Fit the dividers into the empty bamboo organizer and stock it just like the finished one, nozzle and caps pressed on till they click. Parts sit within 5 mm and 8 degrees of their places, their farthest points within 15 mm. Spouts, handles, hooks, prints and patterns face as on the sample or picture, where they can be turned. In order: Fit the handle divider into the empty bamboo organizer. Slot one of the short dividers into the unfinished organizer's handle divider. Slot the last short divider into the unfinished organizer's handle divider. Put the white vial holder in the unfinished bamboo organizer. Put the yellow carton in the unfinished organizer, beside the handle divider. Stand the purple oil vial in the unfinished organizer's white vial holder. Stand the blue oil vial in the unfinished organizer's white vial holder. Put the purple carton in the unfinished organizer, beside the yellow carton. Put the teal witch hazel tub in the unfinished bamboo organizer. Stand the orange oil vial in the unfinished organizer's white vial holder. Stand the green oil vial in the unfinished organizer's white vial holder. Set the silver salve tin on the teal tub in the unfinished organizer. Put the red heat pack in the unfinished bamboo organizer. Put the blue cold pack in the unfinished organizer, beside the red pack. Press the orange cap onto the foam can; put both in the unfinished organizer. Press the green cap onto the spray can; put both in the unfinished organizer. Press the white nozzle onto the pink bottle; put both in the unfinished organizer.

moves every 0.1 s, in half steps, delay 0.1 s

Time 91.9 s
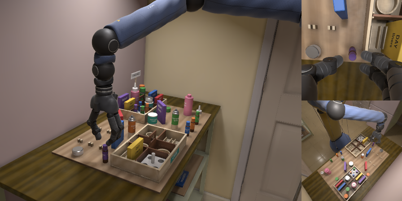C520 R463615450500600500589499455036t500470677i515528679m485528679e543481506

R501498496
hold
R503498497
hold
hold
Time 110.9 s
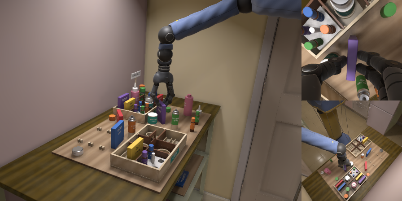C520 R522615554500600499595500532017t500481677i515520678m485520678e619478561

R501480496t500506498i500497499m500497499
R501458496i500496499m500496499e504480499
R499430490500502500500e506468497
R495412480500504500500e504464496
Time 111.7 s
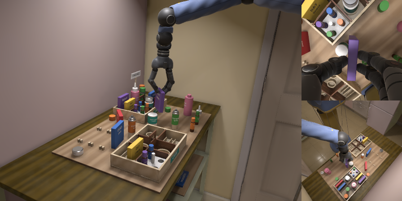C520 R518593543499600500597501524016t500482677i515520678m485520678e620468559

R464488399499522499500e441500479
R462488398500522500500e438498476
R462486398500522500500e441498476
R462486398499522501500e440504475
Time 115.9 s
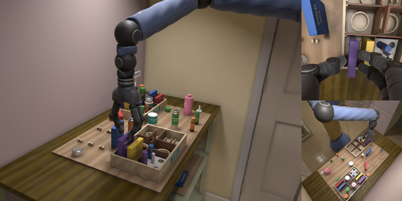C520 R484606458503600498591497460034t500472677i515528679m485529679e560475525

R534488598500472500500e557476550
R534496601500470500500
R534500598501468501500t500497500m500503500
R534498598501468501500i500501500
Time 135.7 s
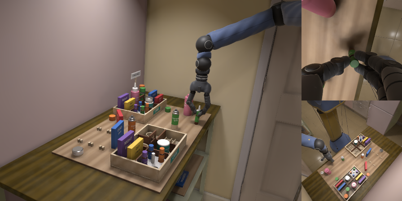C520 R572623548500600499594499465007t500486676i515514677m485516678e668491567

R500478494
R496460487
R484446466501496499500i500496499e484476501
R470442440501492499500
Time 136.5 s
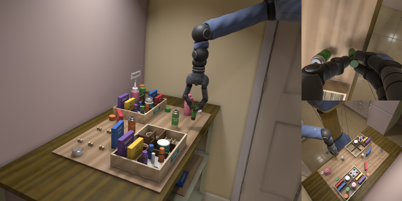C520 R562609529501600500597499474006t500486676i515514677m485516678e656485567

R452480402499488499500e405488488
R451480403499486499500m500491497e405488486
R451482403499486499500e406490483
R449482402499486499500e404490479
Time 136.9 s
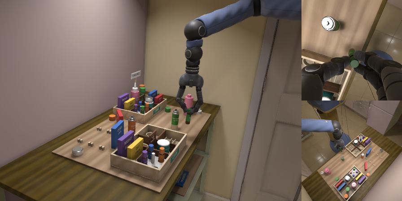C520 R549605505503600500599497485006t500487676i515514677m485516678e629480563

R451482400499486499500e401490473
R451482400499488499500e403492469
R449480402497488500500e407490464
R449482402497486500500e405472456
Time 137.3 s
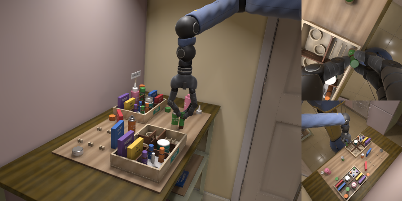C520 R538601484504600500600496495006t500487676i515514677m485516678e605477556

R451480403499486499500e398458446
R451480403499486499500e403466443
R449480402499488499500e410480442
R451482403499488499500
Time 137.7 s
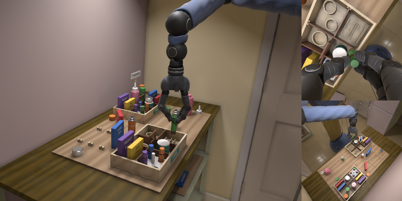C520 R527598463505600500600495506006t500487676i515514677m485516678e582469542

R451482403497486500500
R451486403497486500500
R454506406499488499500e419506431
R456528412499488499500
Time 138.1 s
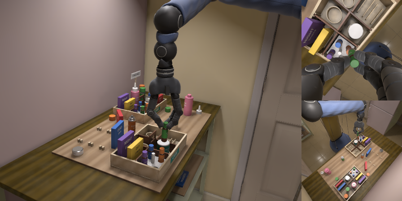C520 R516596442507600499599494516006t500487676i515514677m485516678e563469527

R466554433499490501500
R480570459499494501500
R493562481
R500542494
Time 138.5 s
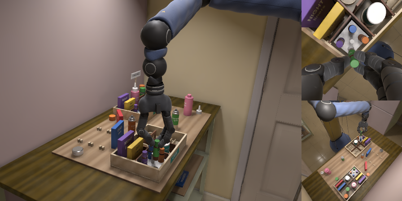C520 R511608432507600499598493521006t500487676i515514677m485516678e554477519

R500518497t500508497m500490496
hold
R501496496
R501498496
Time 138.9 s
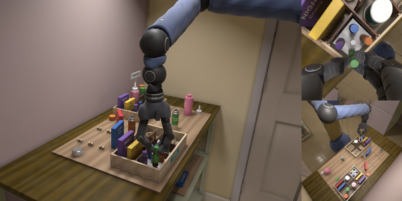C520 R511612432507600499598494521006t500486676i515513677m485515678e552481518

hold
hold
hold
R501498499
hold
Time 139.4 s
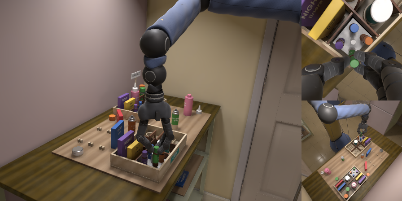C520 R511613432507600499598494521006t500486676i515513677m485515678e553481518

hold
hold
R500506497
R500516497
R501524496
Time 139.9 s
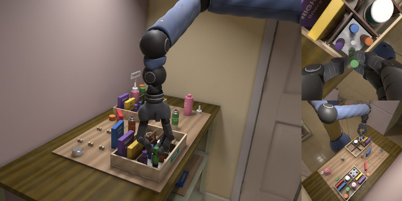C520 R510614432507600499598494521006t500486676i515513677m485515678e553482518

R501526496
R501526496e494514494
R501520499e494512491
R501510499
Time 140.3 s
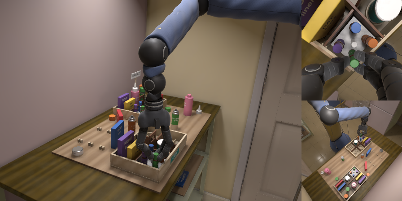C520 R510620431507600499598493521006t500486676i515513677m485515678e551486517

hold
Ri500496499m500490496
hold
Rt500506498i500497499m500492497
R500498497t500502499i500499499m500497499
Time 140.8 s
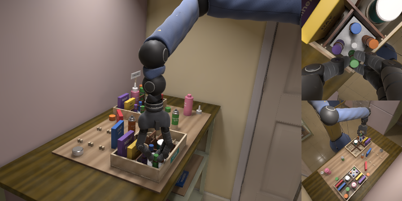C520 R511621432507600499598494521005t500486676i515513677m485515678e551486517

Rt500499500i500501500m500501500
Rt500498500i500502500m500502500
R500496497t500497500i500504500m500503500
R500482497t500496500i500505500m500504500
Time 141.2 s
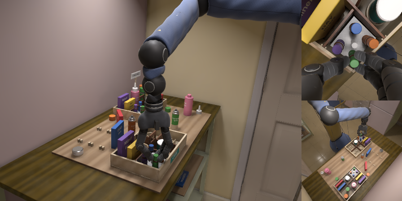C520 R510621431507600499598494521008t500485676i515514677m485517678e551486517

R499462499t500487500i500514501m500513500
R487440504503504500500t500480500i500521501m500520500
R470428509503510500500t500476500i500523501m500522500
R442438517501516501500i500516500m500515500
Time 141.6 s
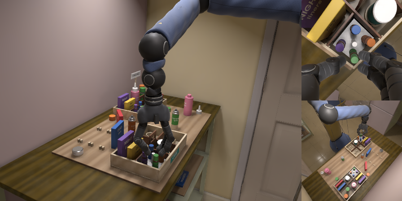C520 R509614432506600499598494520032t500473677i515527678m485528678e552481518

R420458527501520501500
R407474534501522501500e489488483
R403484535501524501500e486496483
R405490537501526501500e481506477
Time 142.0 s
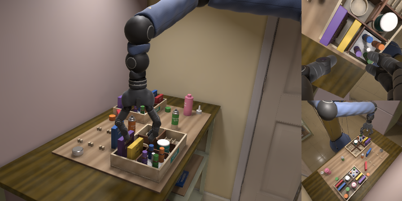C520 R490603439506600499600494503064t500456677i515542678m485542678e551476515

R406494535503526503500e478510474
R406498535503524506500e476516473
R405500537503524506500e474514467
R405502537503524506500
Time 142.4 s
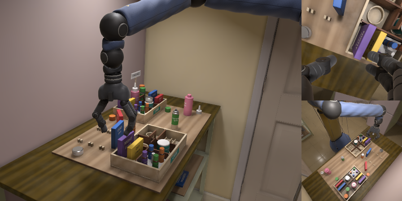C520 R469603448504600499599495484064t500456676i515543678m485542678e545477508

R406508535503524506500
R407518534501524504500
R410530534503524503500
R419546531504522504500
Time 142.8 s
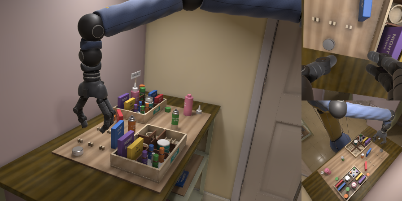C520 R450605455503600498595497468064t500456676i515543678m485542678e540482501

R432564524503518506500
R450574518503512506500
R470576509503508503500
R487562504503504503500
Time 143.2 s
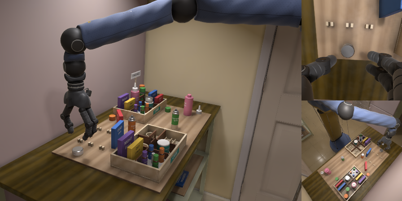C520 R433620461502600499589498454064t500456676i515543678m485542678e532497487

R499542499
R501518499
R503504497
hold
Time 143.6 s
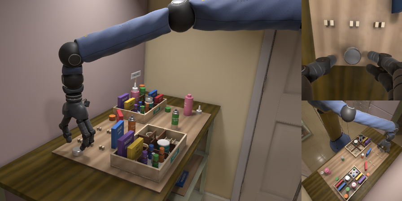C520 R432628462501600500588499453064t500456676i515543678m485542678e531501486

hold
hold
hold
R503514497t500505500i500495500m500495500
R503530497
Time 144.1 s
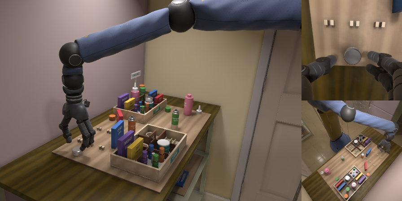C520 R432629462500600500589500453064t500456676i515543678m485542678e531502486

R503534497t500505500i500495500m500495500
R500526497t500505500i500495500m500495500
R500514497t500505500i500495500m500495500
Rt500505500i500495500m500495500
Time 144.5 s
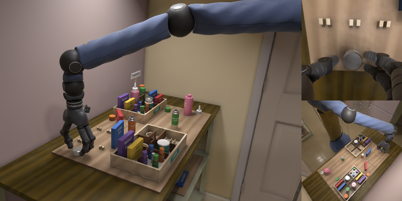C520 R432636462501600500588499453052t500462677i515537678m485536678e531506484

Rt500505500i500495500m500495500
Rt500505500i500495500m500495500
R503498497t500505500i500495500m500495500
Rt500505500i500495500m500495500
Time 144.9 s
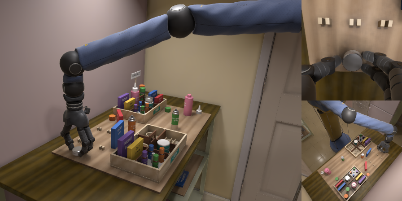C520 R432636462500600500589500453040t500468677i515531678m485531678e531506484

Rt500501500i500495500m500499500
Rt500501500i500499500m500499500
Rt500505499i500497499m500496499
Rt500509497i500495498m500493498
R501488496t500511497i500493498m500492498
R503470497
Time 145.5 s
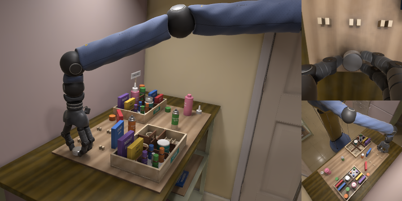C520 R432636462500600500588500453036t500470677i515528678m485529678e531506484

R507446499500498500500i500492498m500491498e501466507
R514422497500494500500
R528408498500488500500
R547408497500480500500
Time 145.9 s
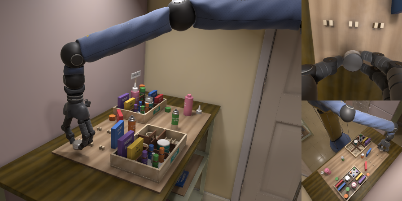C520 R434626462500600500589500455035t500471676i515528678m485529678e532498488

R564418497499472499500
R575434497500468497500
R581452497500464497500
R582466496500464497500e537456547
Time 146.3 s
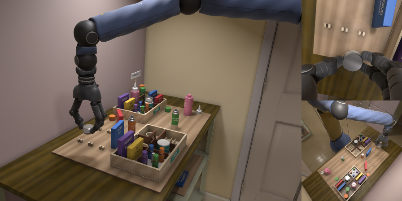C520 R448607462499600501597501477035t500471676i515528678m485529678e543480506

R584476494499464499500
R584484494497462497500
R583490497499462496500
R583492497500464497500
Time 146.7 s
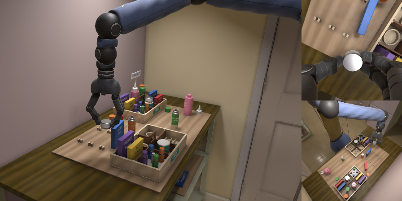C520 R467603461499600500600501505035t500471676i515528678m485529678e553472517

R582492496500464497500
R584492494500464497500
R584494494500464497500
R583496497499464499500e539484535
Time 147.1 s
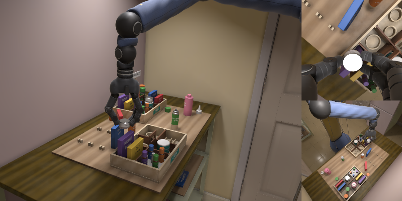C520 R485601461499600500595500532035t500471676i515528678m485529678e562468525

R583498497499464499500e536482529
R582500496501462499500e535490530
R582508496501464499500e533498529
R582516496500464497500e531502526
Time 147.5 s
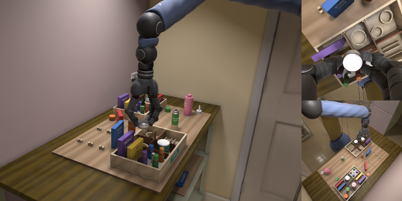C520 R501601461499600500584500554035t500471676i515528678m485529678e568465530

R576530496500466497500
R565546495499470499500
R547552497499480499500
R526542498
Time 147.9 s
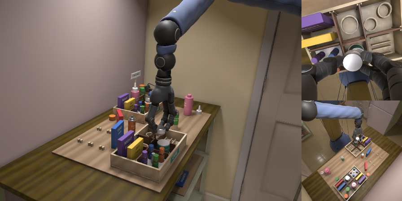C520 R517608461500600500567500574035t500471676i515528678m485529678e573467535

R509526497500498500500
R501510496500498500500
R500498497
hold
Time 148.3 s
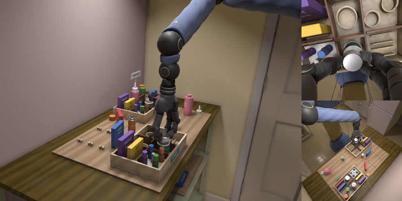C520 R520615461500600500564500577035t500471676i515528678m485529678e573472536

hold
hold
R500502500501502501500
R501508501501504501500
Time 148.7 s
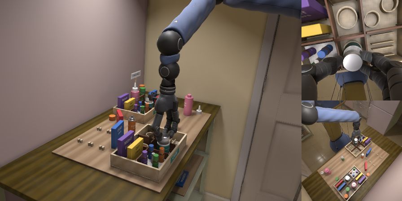C520 R520615461500600500564500577035t500471676i515528678m485529678e573472536

R503510500500504500500
R501510499
hold
hold
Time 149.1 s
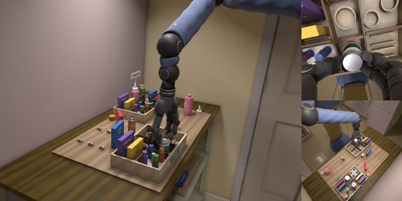C520 R520617461500600500566500575035t500471676i515528678m485528678e573474537

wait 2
Rt500505499i500496499m500496499
Rt500499500i500499500m500499500
Rt500498500i500502500m500502500
R500498497t500497500i500503500m500503500
R500482497t500497500i500504500m500504500e503486500
R500464500t500494500i500506500m500506500
R487448518501506499500
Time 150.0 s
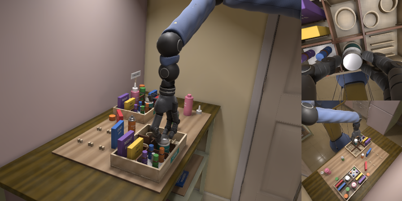C520 R520614462500600500566500576044t500466677i515532678m485533678e574471537

R470444540501512499500m500503500
R452456560500516500500
R442474575500518500500e522492515
R438488582500520500500e514498509
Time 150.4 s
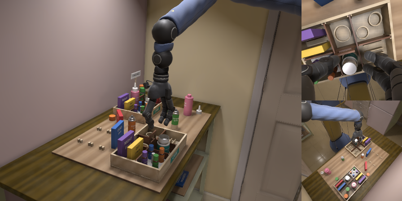C520 R512606472500600500572500569050t500463677i515535678m485536678e578466539

R436492584501520501500
R438494582501520501500
R438496582501520501500
R439498581501520501500
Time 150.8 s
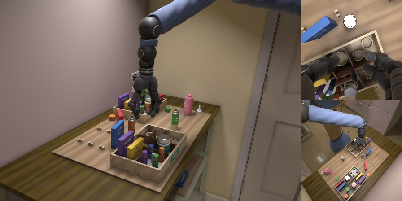C520 R496605494500600500583500555050t500463677i515535678m485536678e580467540

R438498580501520501500e482512490
R436498581501520501500
R436500581501520501500
R439506581503520500500
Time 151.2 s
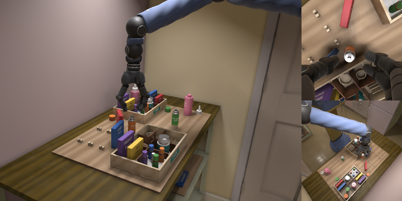C520 R484605510501600499590500544051t500463677i515535678m485536678e578469539

R441512580504520501500
R445524573503518503500
R454532561501514501500
R472534538501510501500
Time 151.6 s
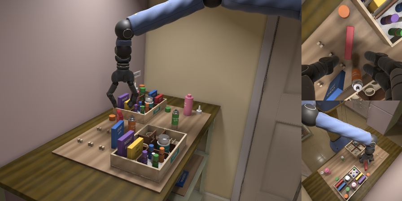C520 R470611529501600499596499529051t500463677i515535678m485536678e569477534

R487528515
R499516501
hold
hold
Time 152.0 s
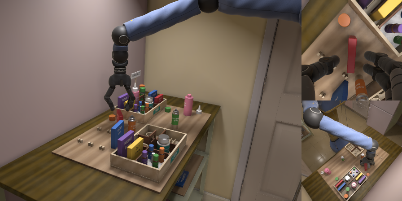C520 R468615531500600499596500527051t500463677i515535678m485536678e568481533

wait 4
R501496496
hold
hold
R500508497t500504500i500496500m500495500
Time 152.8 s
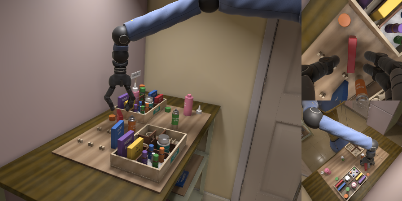C520 R468615531500600500596500527051t500463677i515535678m485536678e568481533

R499520496t500505500i500495500
R499530496t500505500i500495500m500495500
R500532497t500505500i500495500m500495500e483524488
R501528499t500505500i500495500m500495500
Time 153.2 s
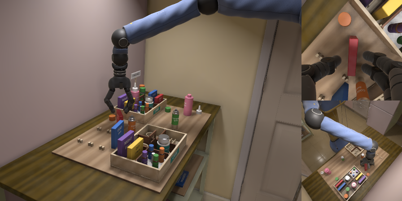C520 R467621531500600500596500527041t500467677i515531678m485531678e566484532

R500518497t500505500i500495500m500495500
R504512496t500505500i500495500m500495500
Rt500505500i500495500m500495500
Rt500505500i500495500m500495500
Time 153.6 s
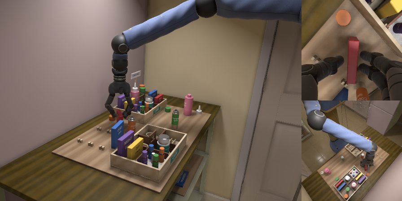C520 R468625531500600500596500527029t500473677i515525678m485525678e565486532

Rt500505500i500495500m500495500
Rt500505500i500495500m500495500
R500496497t500505500i500495500m500495500
Rt500505500i500495500m500494500
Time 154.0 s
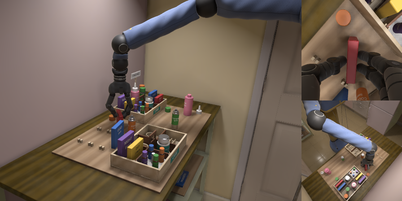C520 R468625531500600500596500527019t500479677i515520678m485520678e565486532

Rt500506500i500494500m500494500
Rt500506499i500494499m500493499
Rt500502499i500493499m500493499
R500484497i500493499m500492499
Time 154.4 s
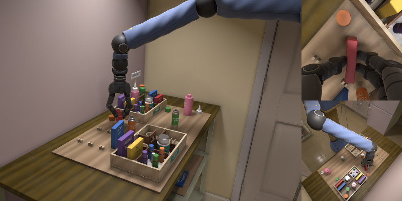C520 R467625531500600500596500527012t500482678i515517679m485516679e565486532

R500468497i500493499
R504442496i500493499m500492499
R507420493i500493499m500492499
R512404489500504500500t500503499i500493499m500492499
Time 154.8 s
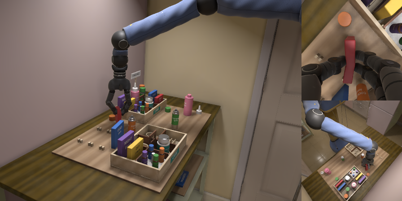C520 R468616531500600500596500527011t500479678i515513679m485512680e568479533

R519400485501506499500t500503499i500492499m500491498
R530404476500508500500i500492499m500495498
R543412467499512499500t500505498i500495498m500494497
R560440456499518499500t500506498
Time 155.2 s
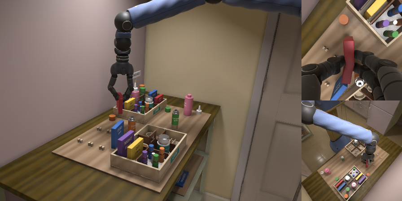C520 R471598528499600500597501523009t500478678i515510680m485509680e574469537

R573472443500522500500
R580498439500524500500
R580510436500526500500e539510523
R582518435499526499500
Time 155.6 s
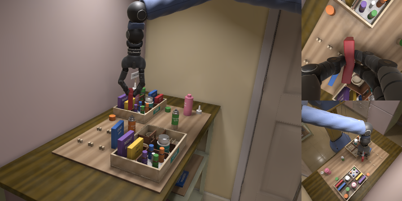C520 R486590517498600501600502508009t500478678i515510680m485509679e586465544

R582516435499524499500
R582514438500524500500
R583518436500524500500e535516522
R583518436497524500500e532518519
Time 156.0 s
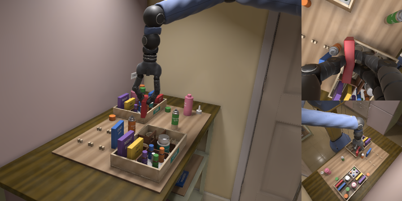C520 R506595502498600502599502486009t500478678i515510679m485509679e597469550

R582518438497526500500e527520516
R582520438500526500500e524520516
R580522439500524500500e517524512
R573528443499522499500e514526512
